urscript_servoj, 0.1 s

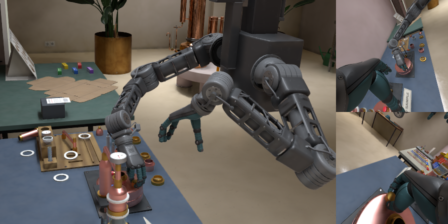R joints 64 17 -87 78 96 -56 -55, 469 75 86, 0 0 -100, -27 96 0, 21, tips 14 29 124, 24 65 125, 6 65 125, -10 41 59. L joints 4 57 16 131 89 -91 -18, 390 299 332, 0 -1 -100, -58 82 -1, 96, tips 15 12 123, 21 -106 124, 4 -106 125, -13 -107 122. Torso joints 346. Base. Camera 839 1359 851, -33 -88 -35, -94 33 5
servoj([1.1087, 0.2940, -1.5099, 1.3613, 1.6721, -0.9773, -0.9558]) # right
rq_move(200) # right
set_thumb([0.014, 0.029, 0.124]) # right
set_index([0.024, 0.065, 0.125]) # right
set_middle([0.006, 0.065, 0.125]) # right
set_ring([-0.010, 0.041, 0.059]) # right
servoj([0.0765, 1.0027, 0.2847, 2.2864, 1.5507, -1.5816, -0.3067]) # left
rq_move(0) # left
set_thumb([0.015, 0.012, 0.123]) # left
set_index([0.021, -0.106, 0.124]) # left
set_middle([0.004, -0.106, 0.125]) # left
set_ring([-0.013, -0.107, 0.122]) # left
set_torso([0.346])
set_base([0.000, 0.000, 0.0000])

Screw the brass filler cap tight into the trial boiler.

servoj([1.1006, 0.3788, -1.5535, 1.5374, 1.3773, -0.7954, -0.4004]) # right
rq_move(239) # right
set_thumb([0.017, 0.043, 0.120]) # right
set_index([0.023, 0.056, 0.123]) # right
set_middle([0.006, 0.058, 0.123]) # right
set_ring([-0.010, 0.041, 0.057]) # right
servoj([0.0714, 1.0010, 0.2861, 2.2881, 1.5473, -1.5811, -0.3083]) # left
set_torso([0.348])
set_base([0.000, 0.000, -0.0001])
